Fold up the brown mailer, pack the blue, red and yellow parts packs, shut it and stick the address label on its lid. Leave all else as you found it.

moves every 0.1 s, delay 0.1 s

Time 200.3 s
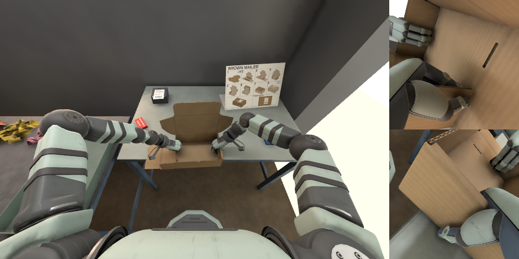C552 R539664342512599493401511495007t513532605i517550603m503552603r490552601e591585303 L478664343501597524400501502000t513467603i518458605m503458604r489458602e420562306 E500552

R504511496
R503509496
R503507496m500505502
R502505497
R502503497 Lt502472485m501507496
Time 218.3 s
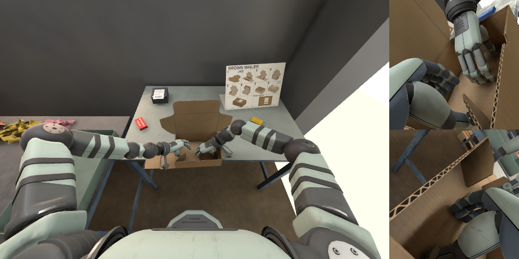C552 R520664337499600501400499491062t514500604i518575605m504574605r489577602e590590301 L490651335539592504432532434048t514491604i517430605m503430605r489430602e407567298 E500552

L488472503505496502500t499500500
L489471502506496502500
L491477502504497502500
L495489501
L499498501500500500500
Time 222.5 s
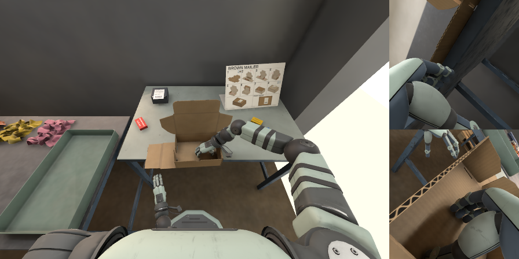C552 R520664337499600501400499491062t514500605i518575605m504574605r489577602e589591302 L456690305476562575518579441080t513511603i518410604m503410605r489410602e439641221 E500552

Lt499516489i500482487m500482488r500484490
Lt500514489m500487491r500483488
Li500491492m501490492
Lt500504496i500496496r500493494
Li500498498m500497497
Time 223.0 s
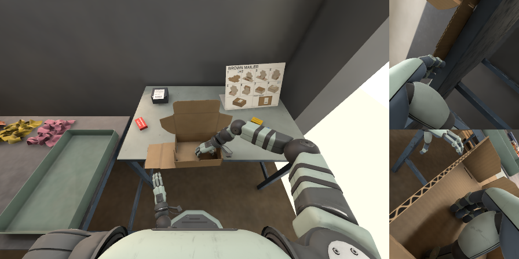C552 R520664337499600501400499491062t514500605i518575605m504574605r489577602e589591302 L456690305476562575518579441080t512530590i518391591m503392593r489391590e439641221 E500552

Lt500501499
L500502509
L499504520
L498504528
L499503529
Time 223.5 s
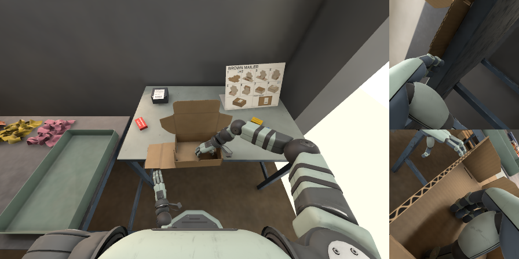C552 R520664337499600501400499491062t514500605i518575605m504574605r489577602e589591302 L456691311476562575518579441080t512531589i518390590m503390591r489389588e439642223 E500552

L497494522499502499500
L494483513499504500500e478496500
L491477505500506500500
L490474500500507500500
L491474497497510500500
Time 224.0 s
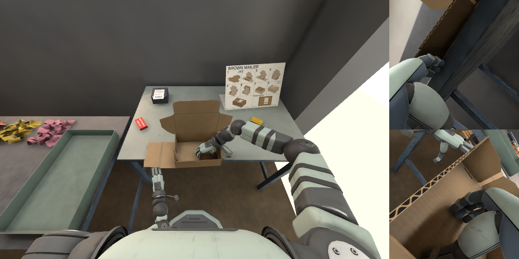C552 R520664337499600501400499491062t514500605i518575605m504574605r489577602e589591302 L453684318481562576515578440080t512531589i518390590m503390591r489389588e432641227 E500552

L493475496493513499500
L493478495490514499500e444471506
L493480494488514499500m501499500
L494481495488515500500
L495482497489515500500
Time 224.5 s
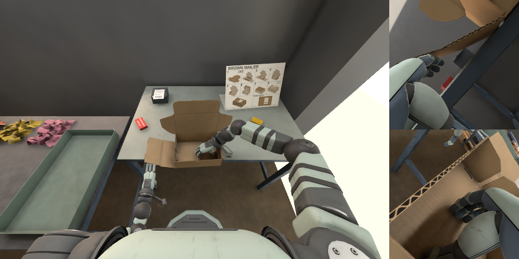C552 R520664337499600501400499491062t514500605i518575605m504574605r489577602e590591302 L450672315500574567500567426080t512531589i518390590m503390591r489389588e406628228 E500552

L495482499490515501500
L495482499490515501500m499500500
L496483500491515502500
L496483502491515503500
L496483503491515503500
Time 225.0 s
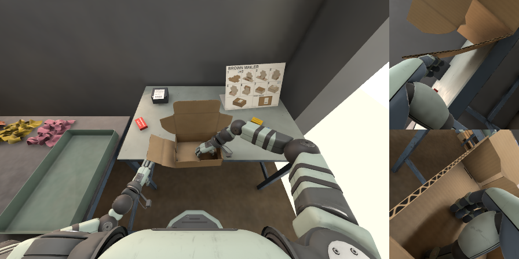C552 R520664337499600501400499491062t514499604i518575605m504574605r489577602e590591302 L448663313514585551477553418080t512531589i517390590m503389591r489389588e386606236 E500552

L496483504491515503500
L497483504492515503500i501499499
L497483504492515504500
L497488503494511503500
L499495502497505501500
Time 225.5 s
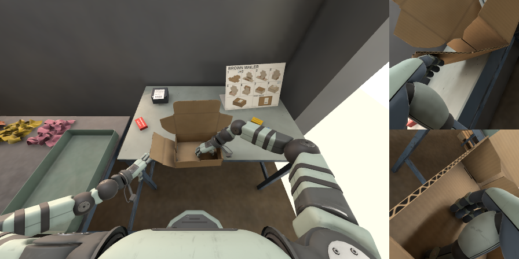C552 R520664337499600501400499491062t514499605i518575605m504574605r489577602e590591302 L446655315520592533452538421080t512531589i518390590m503389591r489389588e378583243 E500552

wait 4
L502500501
hold
hold
L501495505500507500500
L501489508500515500500
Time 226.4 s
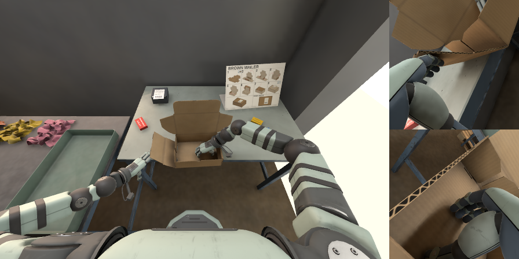C552 R520664337499600501400499491062t514499604i518575605m504574605r489577602e590591302 L446654314521593531450537422080t512531589i518390590m503389591r489389588e378581244 E500552

L500487510499518501500
L501487510499518501500
L503488513500518500500
L505488515500518500500e502507513
L506488516499518500500
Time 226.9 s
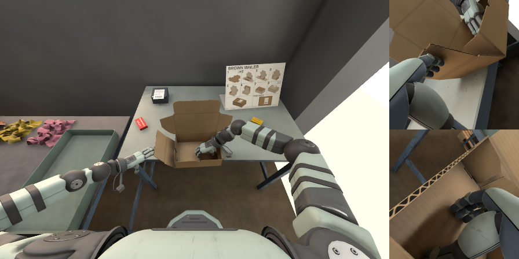C552 R520664337499600501400499491062t514499604i518575605m504574605r489577602e590591302 L447648319529593524429537441080t512531589i518390590m503389591r489389588e378579246 E500552

L508488517499519500500i500498499
L514490519499518499500
L520490522500517500500
L525492523500518500500
L525494522500517500500i499499499
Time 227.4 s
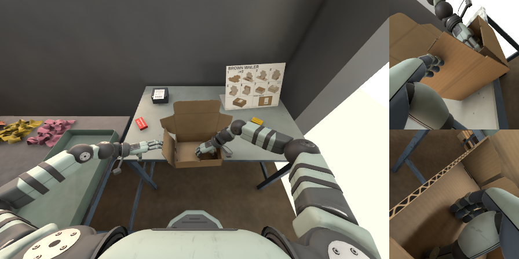C552 R520664337499600501400499491062t514499604i518575605m504574605r489577602e590591302 L453643328535593513413538467080t512531589i518390590m503389591r489389588e382587259 E500552

L517497514500510500500
hold
hold
L500501500500500501500
Li501500500
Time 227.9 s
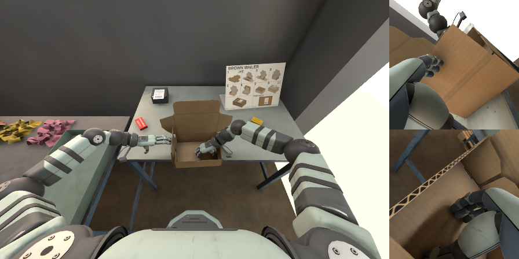C552 R520664337499600501400499491062t514499605i518575605m504574605r489577602e590591301 L459641333537593507409538481080t512531589i517389589m503389591r489389588e387591270 E500552

hold
L502500502499501500500t500498501i501503502m500502501r500502502
L506498510499508500500t500495504i500506505m500506504r500506504
L511496518500513500500t500492507i500509507m500509507r500509507
L516495515500510500500t500490508i500510508m500511508r500511508
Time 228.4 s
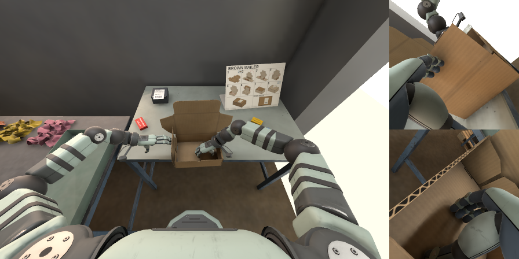C552 R520664337499600501400499491062t514499604i518575605m504574605r489577602e590591302 L460641335537593505409538485080t512530590i518392591m503391592r489391590e390591274 E500552

L518496507t500492506i500511508m500511508r500511508
L518498501500501501500t500494504i500511507m500511507r500511507
L518500501t500496502i500511506m500511505r500511505
L518502501t500495502i500511504m500511503r500511503
L517504502t500494503i500511502m500511501r500511501
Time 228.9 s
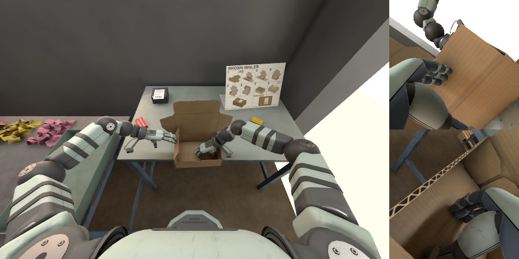C552 R520664337499600501400499491062t514499604i518575605m504574605r489577602e590591301 L468639339538593502408538494080t512518599i518408603m503408604r489408601e396591283 E500552

L516506501t500492504i500510502m500510501r500511500
L516508502t500492503i500507500m500506500r500505500
L515510501t500491502i500506500m500505500r500505500
L514512501t500490501
L512513501r500502500
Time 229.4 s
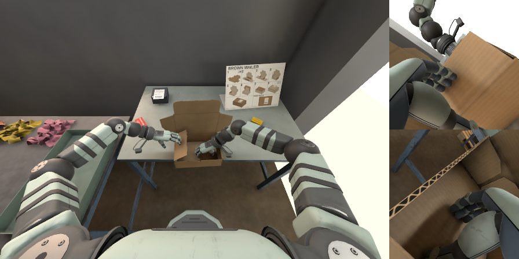C552 R520664337499600501400499491062t514499604i518575605m504574605r489577602e590591301 L476642339538593502408538494073t512507604i518421605m503422605r489421602e399594286 E500552

L511513501t500494500
L510514501t500496501i500503501m500500501
L509514501500500502500t500498500i500501500m500498500
L508512501499500508500m500498501
L507510501499500514500i500499500
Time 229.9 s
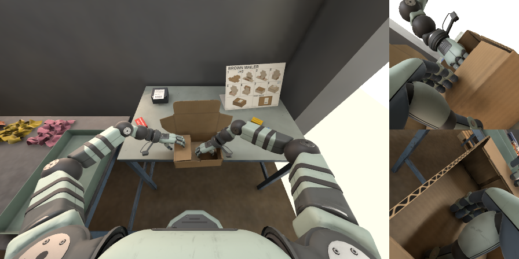C552 R520664337499600501400499491062t514499604i518575605m504574605r489577602e590591301 L482648339537593502407537494061t512498605i518425605m503425605r489423602e402597288 E500552

L504506501500500511500
Lm501500500
hold
Lm501501500
L501502501499500501500t500498500m500499500r500502500e503503501
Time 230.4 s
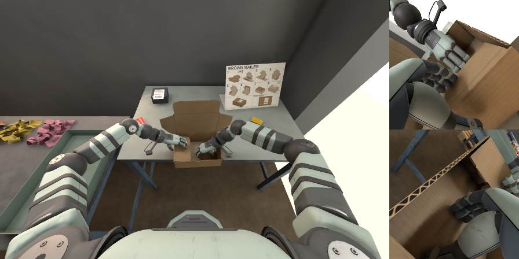C552 R520664337499600501400499491062t514500604i518575605m504574605r489577602e590591301 L483651339524597501403524494063t512498604i518423605m504422605r489423602e405595291 E500552

L503508500499500507500t500494500m499500500r500505500e508502506
L503514500499500512500r500505500e512499511
L501516500499500514500t500495500r500505500e513497511
L498516500499500512500t500495500r500500501
L494514499500500509500t500495500r500499500
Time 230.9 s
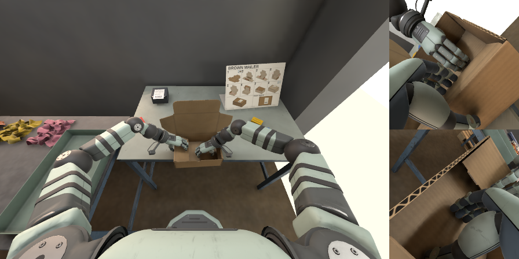C552 R520664337499600501400499491062t514500605i518575605m504574605r489577602e590590301 L483655339511599500401511494057t513493604i518423605m503422605r489428602e409595294 E500552

L489513499500500506500t500496500
L487513499499500504500t500496500
L487512500499500503500t500497500
L492508500t500497500
Lt500497500r500501500
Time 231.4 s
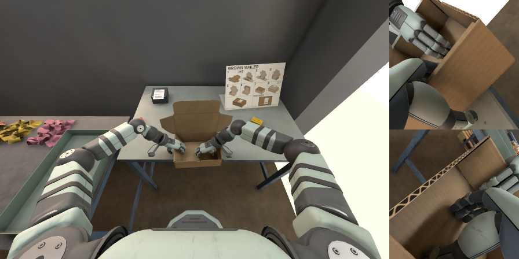C552 R520664337499600501400499491062t514500604i518575605m504574605r489577602e590591301 L477662338501600499400500494051t513487604i518423605m503422605r489425602e409595295 E500552

Lt500497500
hold
Lt500498500
Lt500498500i500499500m501506500r500499500
Lt501485500m500511500
Lt502481498i500505500m499506503r500505500
Lt502480497i500514500m500513498r500510501
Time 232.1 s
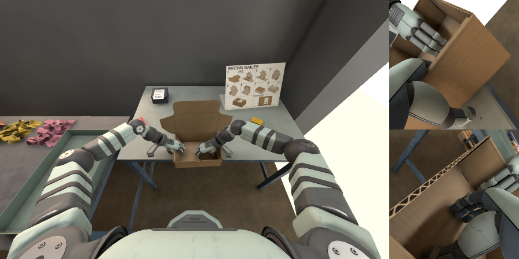C552 R520664337499600501400499491062t514500604i518575605m504574605r489577602e590591301 L477663338500600499400500494044t513480605i518422605m503424606r489424602e409595294 E500552

Lt502485496i502506502m500513498r498510501
L498501501t501489497i502514499r499513498
Lt502482493i503514499r498513498
Lt503480492r498513498
Lt503480491i502510500r498513498
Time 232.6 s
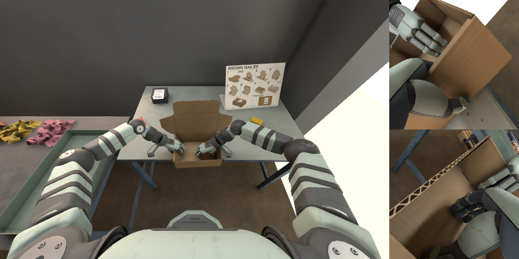C552 R519664337499600501400499491062t514500605i518575605m504574605r489577602e589591301 L477662338500600499400500494023t515466604i520431606m503430606r488432602e409595295 E500552

Lm500507499r499513497
Li500507500m500507499
Lm500508498r501511497
R504515497
hold
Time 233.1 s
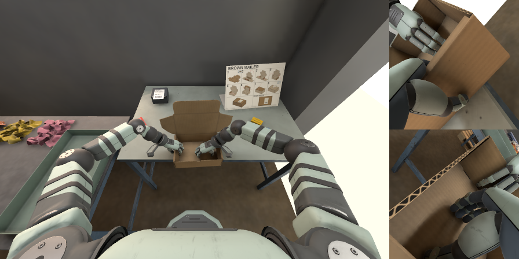C552 R520664337499600501400499491062t514500605i518575605m504574605r489577602e590591301 L476663338500600499400500495014t515463603i522436606m502436605r484438601e409595295 E500552

hold
L500500501500499497500
L499499501501499493500
L499498501501499492500
L499498501501499492500m500506498
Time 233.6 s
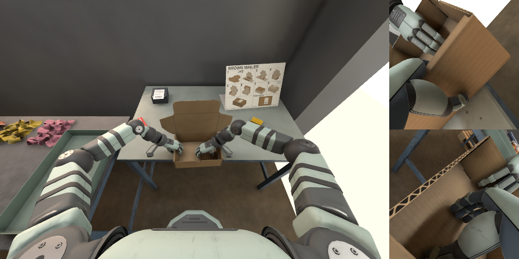C552 R520664337499600501400499491062t514500605i518575605m504574605r489577602e590591301 L476662338504600499400504494013t515463603i521437606m502438605r484439601e408595294 E500552

L498498501501499491500m500507497
L499497501501499491500i500505499m501508497
L499496501501500491500i500507499m501509497
L499496501501500491500
Lt502482491i500506499m500507498r501508497
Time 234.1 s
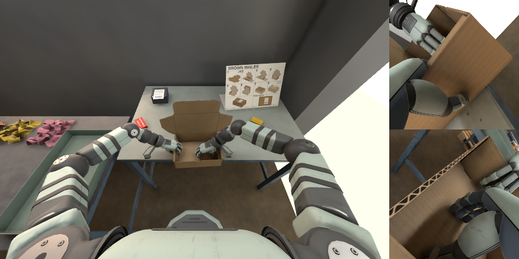C552 R520664337499600501400499491062t514500605i518575605m504574605r489577602e590590301 L476662338517598500402517494011t515463603i522439606m503440604r484440601e405597290 E500552

hold
L498496500
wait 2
L499495501
L499494501
L499493501
L499492501
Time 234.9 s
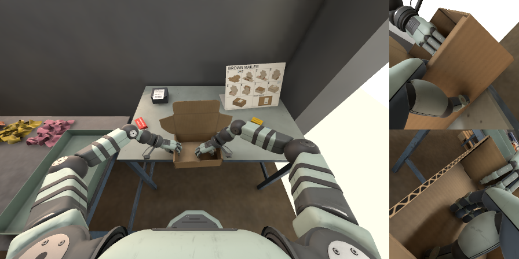C552 R519664337499600501400499491062t514500605i518575605m504575605r489577602e589590301 L476662338520598500402520494011t515465604i523441606m502442604r484442600e405597289 E500552

hold
L499493502
hold
hold
hold
L500496502500499502500t498499499i495504499m501499501r506498502e501501500
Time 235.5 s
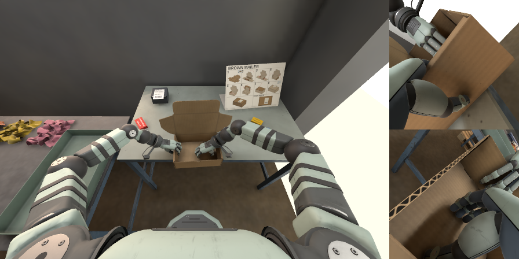C552 R519664337499600501400499491062t514500605i518576605m504575604r489577602e590590301 L476661338520598500402520494010t515465604i523441606m502442604r484442600e404597289 E500552

L500498501500499506500t498495498i495506499m501500501
L500500500500499508500t499494498
L501505500500500509500t500494498r501501500
Rt499503500 L500507500499500510500i499507498m500503499r500501500
L500508500499499510500
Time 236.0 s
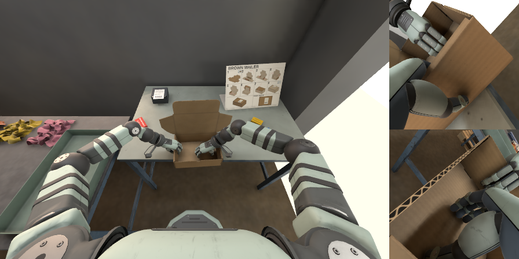C552 R520664337499600501400500491062t513500605i518576605m504575605r489577602e590591302 L476661338508600501401508494011t514464604i518441606m503440605r489440602e406596292 E500552

L499508500499499507500
Li500506499
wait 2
Lt501487495i500510498m500504499r500502500
Lt502478489i499516496m500507498r500503499
Lt503474485i499519494m500509497r500504499
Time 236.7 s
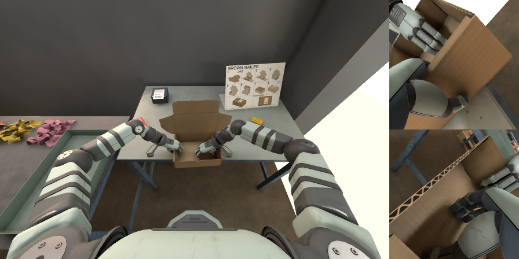C552 R519664337499600501400499491063t513500604i518576605m504575605r489577602e589591302 L476662339501600500400501493010t514464603i519442605m503441604r489441602e408595294 E500552

hold
Lr501503500
Li499514495
L500504499r500502500
Lr500503499
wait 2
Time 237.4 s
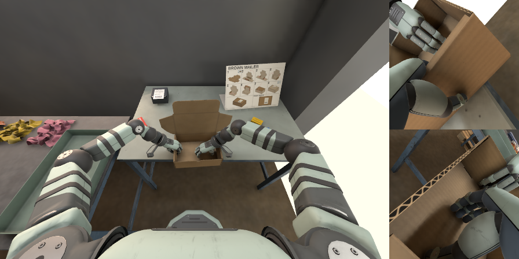C552 R520664337499600501400499491063t513500604i518576605m504575605r489577602e590591302 L476662339500600500400500492004t514462602i519446605m503445603r490444601e408595294 E500552

L500506499
L500507499
L500508499
L500509499
hold
hold
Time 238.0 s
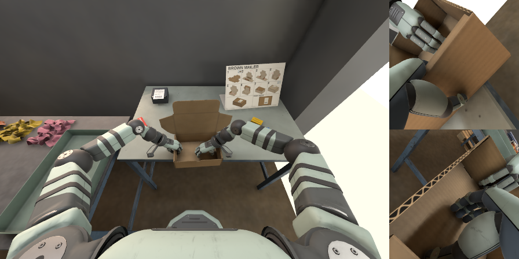C552 R520664337499600501400499491063t513500604i518576605m504575605r489577602e590591302 L476662339500600500400500492004t514462602i519446605m503445603r490445601e409595295 E500552

hold
L500510499t502483492i499509497m500502499r500501500
L500511499t501489495i499506498m500501500
L500512499t500491496i498506498m501499501r500500501
L500513499t500493498i498505499m501498501
L500514499t499495499i499503500
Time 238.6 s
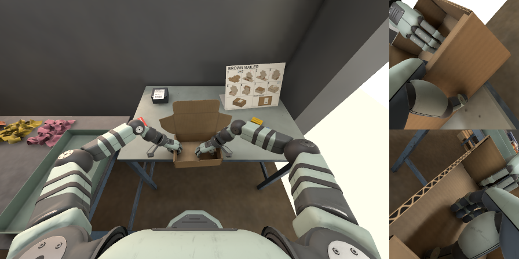C551 R520664338499600501400499491063t513500604i517576605m503575605r489577602e590591302 L476663339500600500400500492005t514463603i519446605m503444604r490444602e409595295 E500552

L500514499t499496499m500498501r500501500
Li500501500
Lt500496499
Lm500499500
Lt500496499i499500500
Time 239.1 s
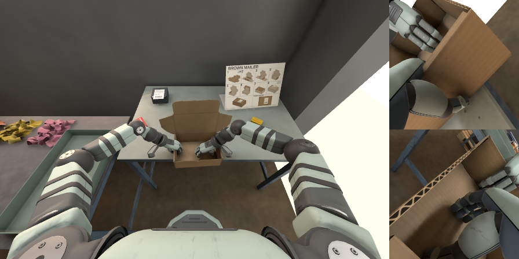C551 R520664338499600501400499491063t513500604i517576605m503575605r489577602e589591302 L477664339500600501400500493008t514466604i518447605m504442605r490445602e409595295 E500552

Lt500496499
hold
Lt500497499
L498512498
L498513498
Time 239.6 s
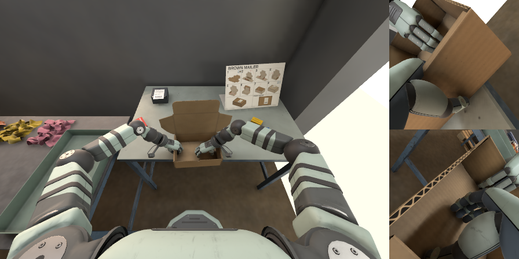C552 R519664338499600501400499491063t513501604i517576605m503575605r489577602e589591302 L477664339500600501400500493010t513466604i517447605m504441605r490445602e409595295 E500552

L498514498i501500500
L498515498
hold
hold
hold
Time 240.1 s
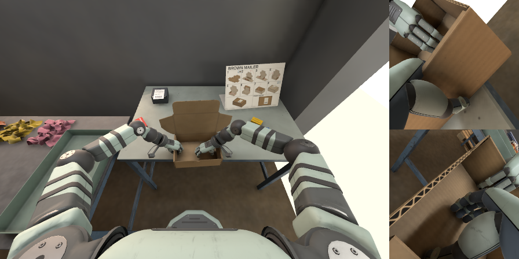C551 R520664338499600501400499491063t513501604i517576605m503575605r489577602e589591302 L477664340501600501400501493010t513467605i518447605m504441605r490445602e409596295 E500552

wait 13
L497511498i500499500
L497508498t499500499m500501500
L497505498t499506500i500499500m500502500r500499500
L498502498t499509500i500499500m500503500
L498499498t500509500
L498497499
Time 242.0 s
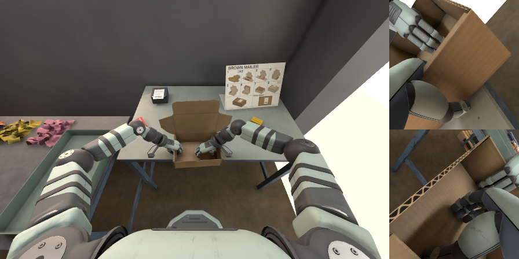C552 R519664337499600501400499491063t513501604i518576605m504575605r489577602e589590301 L476663338500600500400500493016t512473604i518445605m504444605r490444602e409595294 E500552

L499497499t500502500e500502499
hold
Lm500501500
Li499501500
Rt499505501i500497501m500497501r500492500 L500501500
Rt500516500i500491500m500494500 L500504500
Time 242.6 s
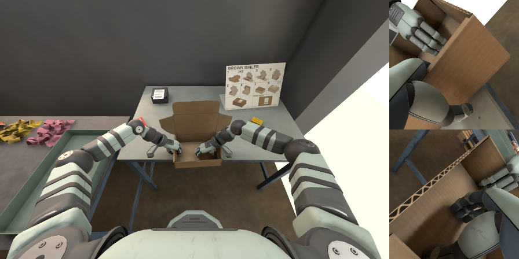C552 R520664337499600501400499491063t513501604i518576605m504575605r489576602e590591301 L476663338500600500400500493020t512477604i518444605m504444605r490444602e409595294 E500552

Rt501528498i500484500m500490500 L500506500
Rt502538494i499479498m500488499 L500508500m499502500
R504512497 L499509500m500501500
R503498497t502535492i499479497m500492499r500497500 L499508500
R502480497t501521493i500483497m500492499 L498507499i501500500
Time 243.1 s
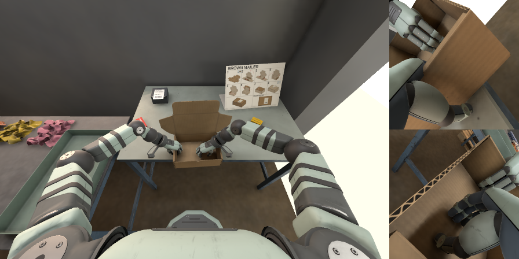C552 R519664337499600500400499491021t514529601i517563604m504564604r489569602e589590301 L476664338501600500400501493019t512477604i517445605m503445605r490444602e409596294 E500552

R500462499t498479505i501507502m500503502 Lm500499500
R500458499m500506502e507482501
R500473500e503489501
Ri500504500e500497500
hold
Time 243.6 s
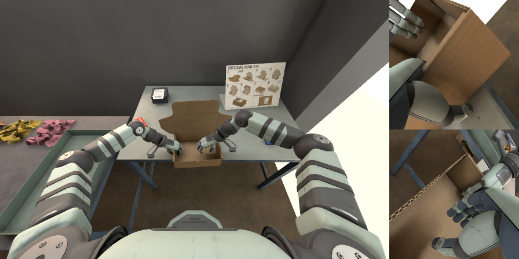C552 R520649336500600500400500491038t513515605i517565606m504565605r489566602e593583301 L476664338500600500400500493019t512477604i518445605m503444605r490444602e408596293 E500552

hold
R500500499 L500500499500500500500
hold
hold
R500499499
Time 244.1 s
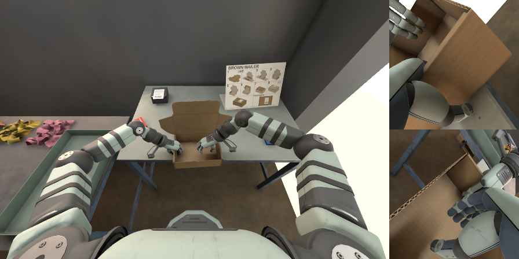C552 R520649335500600500400500491040t513513605i517565606m504566605r489566602e593583300 L477664337500600501400500493019t512477604i518445605m503444605r490444602e408595292 E500552

hold
R500499499
R501488500
R504472500
R515471504 L499502499
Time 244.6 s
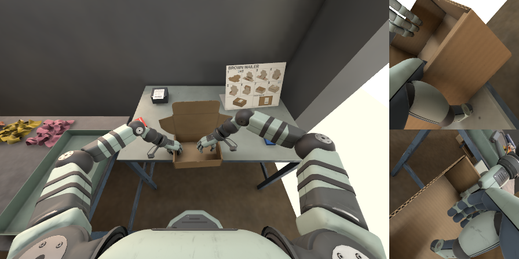C552 R521646335500600500400500491040t513513605i517565606m504566605r489566602e594582300 L477664337500600500400500493019t512477604i518445605m503444605r490444602e408596292 E500552

R529482507500501501500
R539495511500502502500 L500502499
R540503511500502502500e515501489
R529517508 L500503499
R514531503
